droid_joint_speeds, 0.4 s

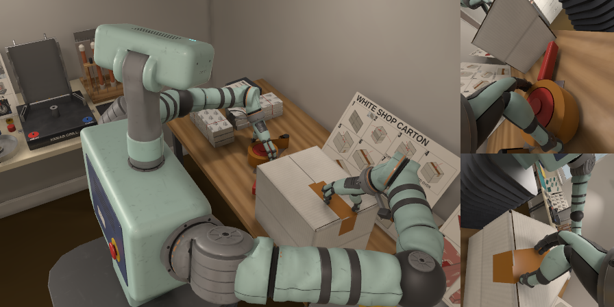R joints 81 57 -72 93 -75 75 70, 473 -99 227, 19 17 -97, -58 81 3, 54, tips 13 6 105, 18 73 105, 3 72 105. L joints 53 51 -49 44 -92 89 53, 543 357 46, 6 -2 -100, -4 100 -2, 81, tips 13 19 99, 17 -97 99, 3 -96 102. Torso joints 276. Base. Camera -132 -599 997, 38 67 -64, 87 -49 0

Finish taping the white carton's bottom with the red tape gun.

[0.00, 0.00, 0.00, 0.00, 0.00, 0.00, 0.00, 0.31, 0.000, 0.000, 0.000, 0.000, 0.000, 0.000, 0.000, 0.000, 0.000, 0.14, -0.01, -0.33, -0.08, -0.10, 0.52, -0.87, 0.00, 0.000, 0.000, 0.000, 0.003, -0.001, -0.001, 0.000, 0.000, 0.000, 0.000, 0.000, 0.000, 0.000]
